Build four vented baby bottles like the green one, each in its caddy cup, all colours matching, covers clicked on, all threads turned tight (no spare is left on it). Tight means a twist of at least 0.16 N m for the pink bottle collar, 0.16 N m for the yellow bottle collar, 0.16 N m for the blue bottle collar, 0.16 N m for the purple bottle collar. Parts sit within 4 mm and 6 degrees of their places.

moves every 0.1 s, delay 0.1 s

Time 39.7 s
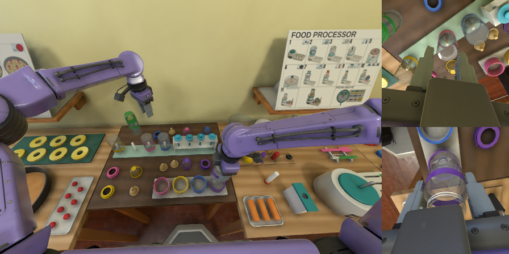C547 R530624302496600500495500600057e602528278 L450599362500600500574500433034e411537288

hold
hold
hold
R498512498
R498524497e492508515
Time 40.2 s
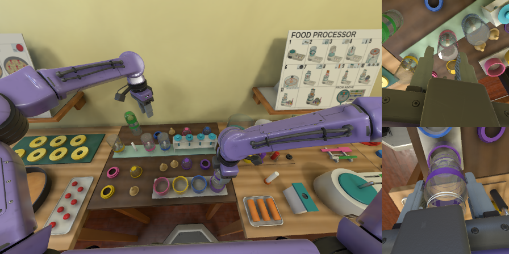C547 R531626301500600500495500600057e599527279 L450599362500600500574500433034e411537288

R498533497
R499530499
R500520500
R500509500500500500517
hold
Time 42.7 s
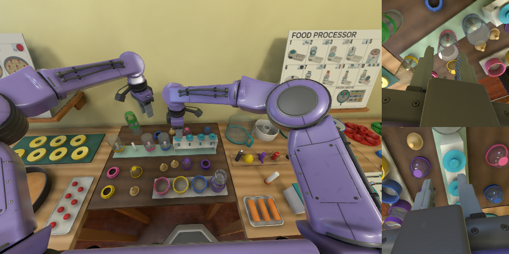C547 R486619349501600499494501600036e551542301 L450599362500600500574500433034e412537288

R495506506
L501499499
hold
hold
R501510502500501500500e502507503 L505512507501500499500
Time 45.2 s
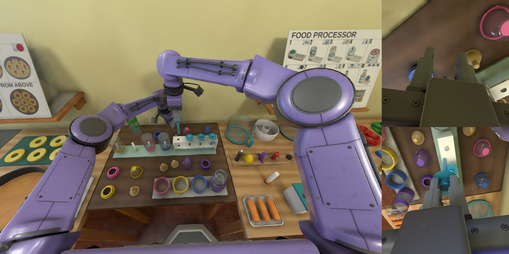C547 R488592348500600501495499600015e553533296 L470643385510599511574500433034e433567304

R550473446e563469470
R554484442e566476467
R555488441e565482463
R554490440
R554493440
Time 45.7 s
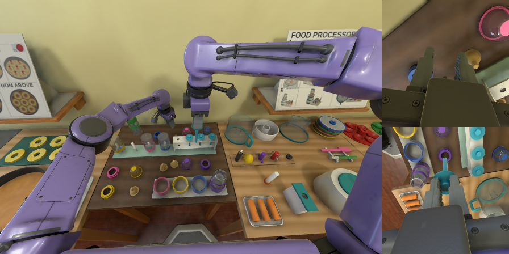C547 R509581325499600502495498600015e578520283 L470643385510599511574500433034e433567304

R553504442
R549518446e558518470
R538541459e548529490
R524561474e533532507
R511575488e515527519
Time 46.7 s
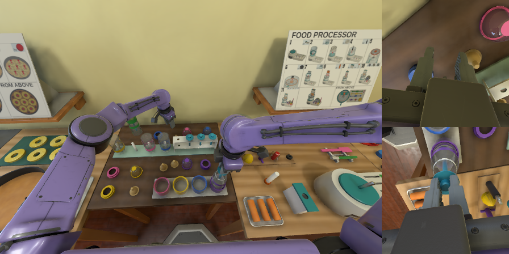C547 R531616301500600500495500600015e606531277 L470642385510599511574500433034e433567304

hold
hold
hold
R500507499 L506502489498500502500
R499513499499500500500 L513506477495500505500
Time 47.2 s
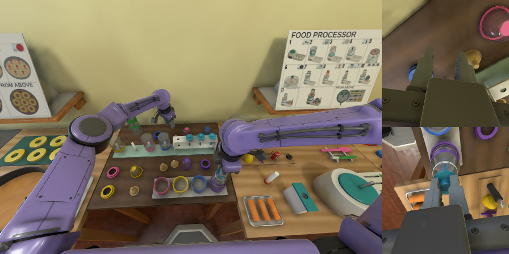C547 R531617301500600501495499600015e606532278 L470642385510599511574500433034e433567305

R499517499 L521512463492500507500
R499514500 L523518458491500508500
R500509500 L518523468493500506500
R500504500500500500517 L509524482
L503518494
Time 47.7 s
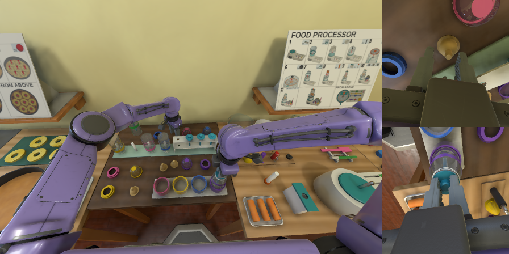C547 R531623301500600500495500600015e604533281 L477649371500600501574500433034e435564304

hold
R500500500
L499499500500500500474
L500499500
hold
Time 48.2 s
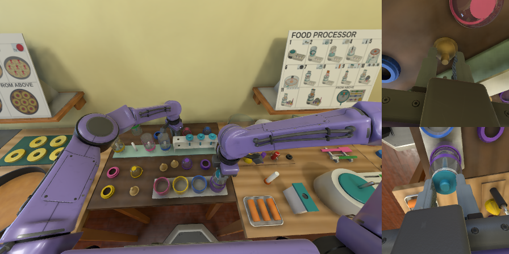C547 R531623301500600499495501600032e604533281 L478653371500600500574500433013e437566305

hold
R501498501
R509489504 L500500500500500500497
R520479509 L500497500
R537470517e536512469 L500485500
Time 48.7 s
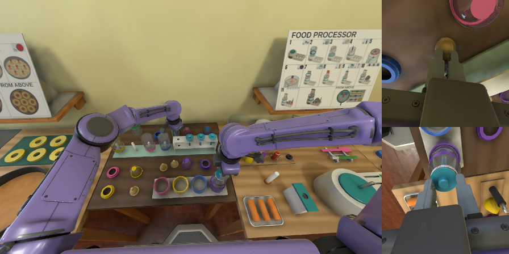C547 R534620302500600500495500600032e608533278 L478653371500600500574500433009e437566305

R551466523e542520463 L501468500
R561465527 L501448500
R564465528500500500540 L502435497e491467493
R564465528500500499540 L508430489e490463490
R561466528500500499527e522527477 L515434479
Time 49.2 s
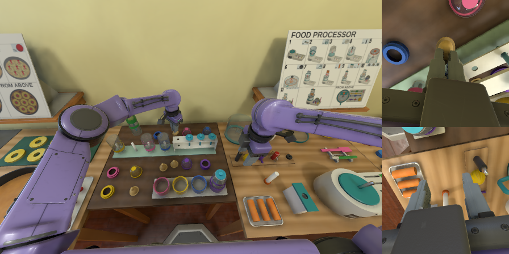C547 R555607312499600500495500600065e621541265 L478635370500600500574500433009e435558303

R552471524e516523485 L526446465
R541478519 L535461453
R526488511 L542475444
R512494505 L544484440
L545489439
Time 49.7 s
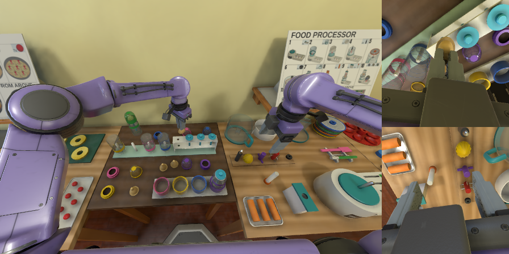C547 R573597321499600499495500600077e628550258 L491615353500600501574501433009e432541297

L545491439e516477486
L546491439e519480487
L547491439e521482487
L547491438
L546491438
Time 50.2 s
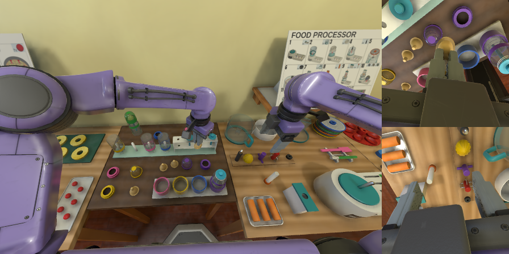C547 R574597321500600500495500600077e628550257 L511611328500600501574501433009e440530290

L545492439
L543493442e530489484
L535500453
L524506468
L512508484
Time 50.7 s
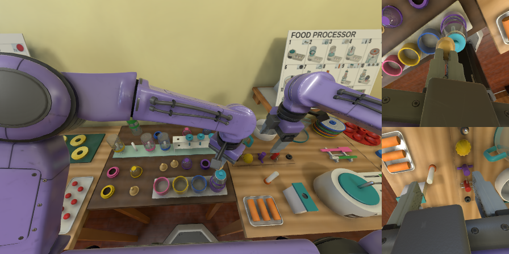C547 R574597321500600500495500600077e628550258 L529608304499600501574501433009e452523283

L504505494
hold
hold
hold
L500508499
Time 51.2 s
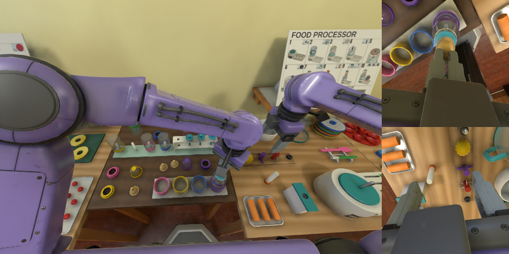C547 R574597321500600500495500600077e628550257 L531610301500600500574500433009e455524282

L499516499
L499521499
L499518499
hold
L499506499500500500521
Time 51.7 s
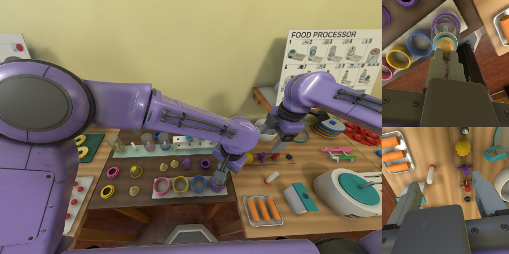C547 R574597321500600500495500600077e628550258 L531616301500600500574500433009e457525284

hold
hold
hold
R498501500 L499497500
R487510501 L496486501
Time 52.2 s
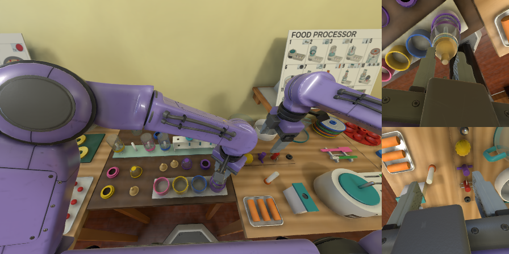C547 R574597321500600500495500600077e628550257 L530617300500600500574500433030e457525283

R473522503 L489474502
R456536506 L471468506e465486495
R444545508 L451469509e449485495
R437551508 L435477512e437488494
R435552508 L428484513e434491490
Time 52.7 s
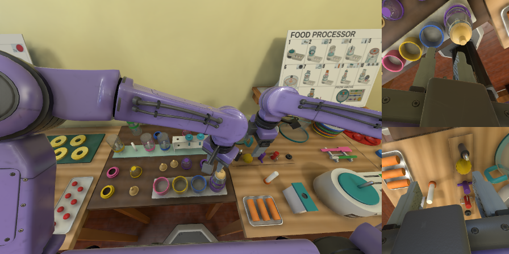C547 R559609323501600499495501600077e622545266 L520607303500600500574500433030e447521282

R435553508 L427489512e434497488
R436552508 L427490512
R437553507e447509552 L427491512
R439552507e446516547 L427491512
R450547506 L426491513
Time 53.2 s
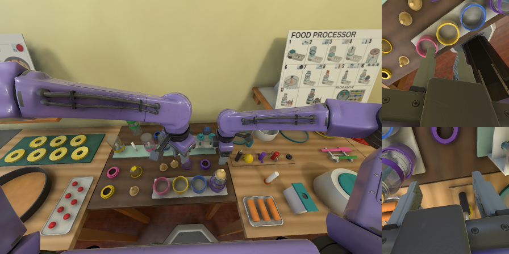C547 R532632326501600499495501600077e602542290 L489602308501600500574500433030e418520276

R464538504 L427491512
R482524502 L427491512e446520472
L431492511e451523472
R499503500 L441493510e461522477
L455495507
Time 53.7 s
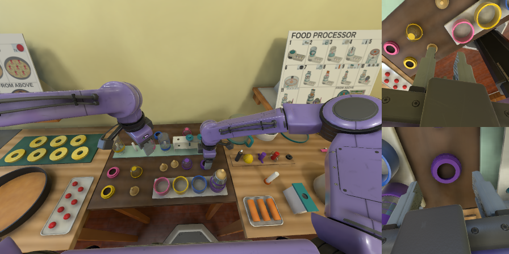C547 R520645327500600499495501600077e588548301 L456598313501600500574499433030e390529262

L473497504
hold
L497500501
hold
hold
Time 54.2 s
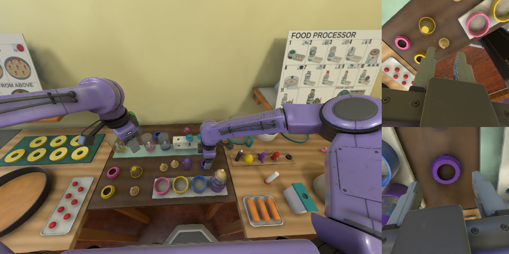C547 R520645327500600500495500600077e588548300 L449597314500600500574500433030e387531259

R501515501
R501529502e497517507
R501539501500499500500e494523510
R500536501e494522509 L502501501500499499540
R500524500 L511506499499491494540
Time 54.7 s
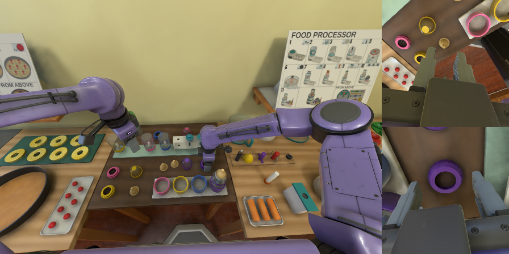C547 R520654328500600499495501600077e587553302 L449597314500600500574500433031e387531259

R500512499501500500475 L523512496497482488540
L536520493493470481515
R500499500 L546525491490463476500e496512509
L552528491486458474500e494515511
L553528491483457473500
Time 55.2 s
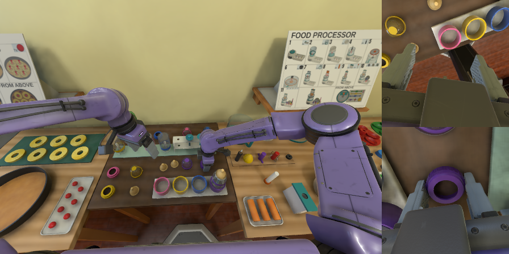C547 R520658328500600500495500600055e585556304 L462604312523597496590477464085e387533261

R500500500500500500495 L553527491478458473500
R500498500500499500500 L553527490475460473500
R500486500500490500500 L553526490471462474500
R500470500500479500500 L552526491469464474500
R500451500500461500500e518486489 L552525491465467475500e500542530
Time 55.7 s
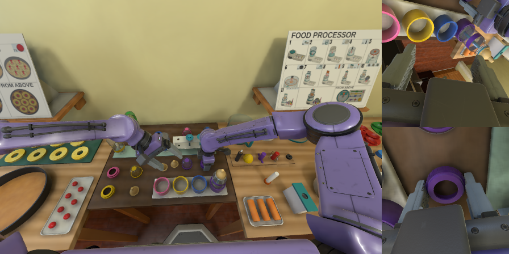C547 R520654328500600501485499599055e587554303 L487617308565575490572443539085e387542271

R501439500499448500500e522486486 L551525490463469475500
R501433499499438500500e521489486 L551524490460473475500
R501433498500435500500e519489486 L550524491458476476500
R502439493500434499500e518492487 L549524492456480476500
R504446488500434499500e517496489 L546523492456483477500
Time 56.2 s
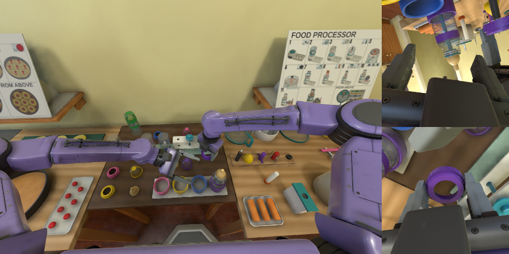C547 R520630327499600501420499560055e594550298 L507626304589544487532460586085e387562282

R507457482500434499500e518501489 L539519493462487480500
R510465476499434499500e520504489 L530515495470491484500
R512475471499434499500e521508489 L518508497482495490500
R514480467499434500500e523511488
R514485464500434500500e523513487 L502500500
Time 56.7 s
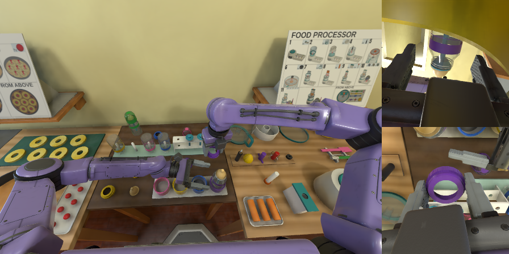C547 R524613318500600500406500466055e603550293 L521633302598515488513500599085e393592285

R515487463500434500500e522513486
R514489464500434499500e519513488
R513492466499437499500e518514489
R509503475499450499500e512516494
R506513485499467499500
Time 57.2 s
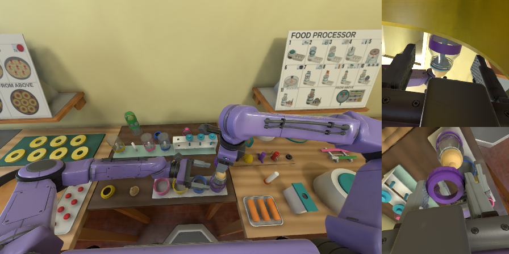C547 R530608303499600501475501403055e612555287 L521633302598514488512500599085e393593285

R502515494499483500500
hold
hold
hold
R500511499500496499500 L515502497
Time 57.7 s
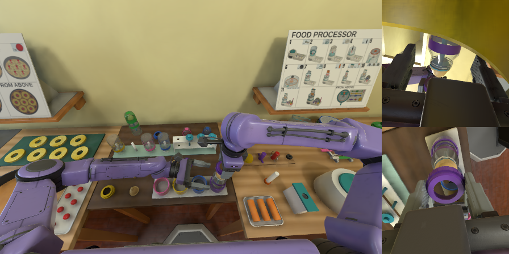C547 R531612301500600500497500400055e614559287 L521633302598514488512500599085e393593285

R500522499500492499500 L529504495
R500530499 L539506494
R501529501 L536505496
R500522500 L524503496
R499515499 L511501498501500500500
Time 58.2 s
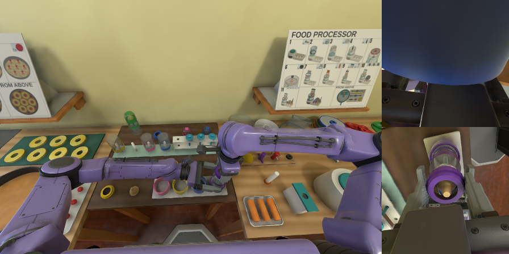C547 R531621301500600500504500400055e613564288 L533635300598514488513500599085e401598289

R499510499501499500500
R499509500 L499500500
hold
hold
R501501500
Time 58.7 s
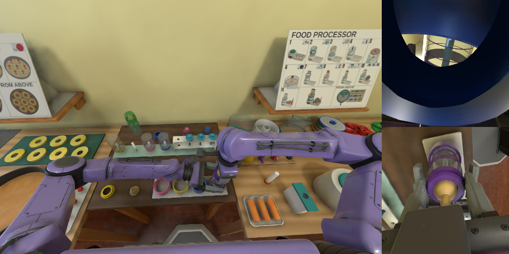C547 R531625301500600500505500400055e614566288 L535635300598514488513500599085e403599290

hold
hold
R500501500500515500490e501501500 L500500500500500500468
R500501500500530500500 L500500500
R500501500500549500500
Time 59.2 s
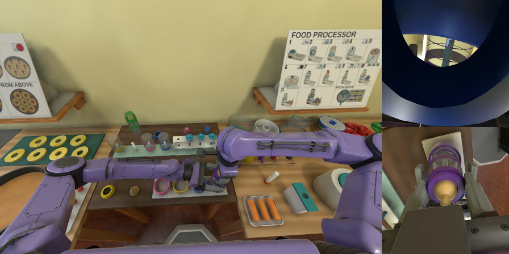C547 R531625301500600500497500400055e614567288 L534635300598514488513500599064e403599291

R500501500500560500500
R500501500500568500500e500486498
R500501500501571500500 L500500499500500500494
R500501500501571500500
R500501500501571500500e498483498
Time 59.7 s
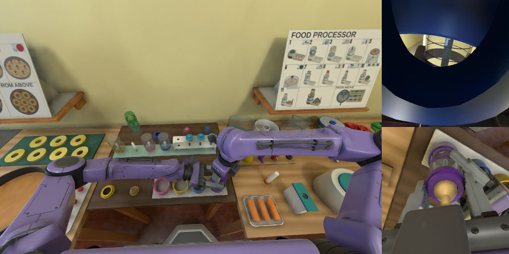C547 R531625301500600500418500442055e613562288 L534635300598514488512500599057e403599290

R500501500500570500500
R500501500500570500500e497485498
R500501500500570500500
R500501500501570500500e496484498
R500501500501571500500
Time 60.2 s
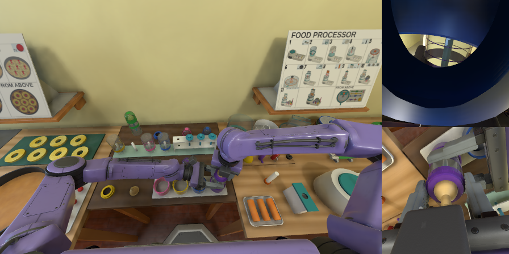C547 R531626301500600500409500542055e612554287 L534635300598514488512500599057e403599290

R500501500500571500500
R500501500500571500500e494480496
R499501500500570500500
R499501500501570500500e492483497
R499501500501570500500
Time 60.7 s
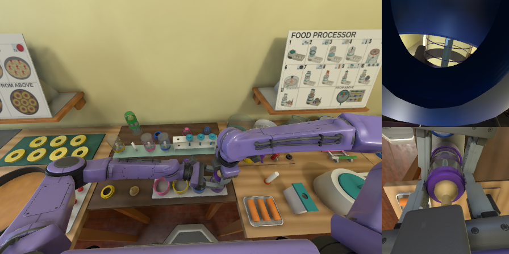C547 R531626301500600500492500600055e609546285 L534635300598514488512499599057e403599290

R500501500500570500500
R500501500500570501500e490476492
R500501500501570501500
R500501500501570500500e486476493
R500501500500570500500
